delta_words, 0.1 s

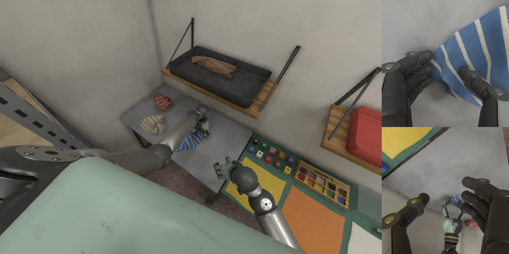R 172 664 239, -1 87 49, -92 18 -34, 49, tips 0 -35 145, 23 34 147, 0 33 146, -23 33 146. L 66 796 508, 2 100 0, -99 2 -14, 38, tips 0 29 145, 23 -27 146, 0 -27 147, -23 -26 147. Base. Head 23 54. Camera 814, 0 81 58, 100 0 0

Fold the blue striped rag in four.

R right 0 open 1t500500500i500500500m500500500 L down 4 near 1 tipright 1 close 9t500495500i500504500m500505500r500505500 B500500500 E499500
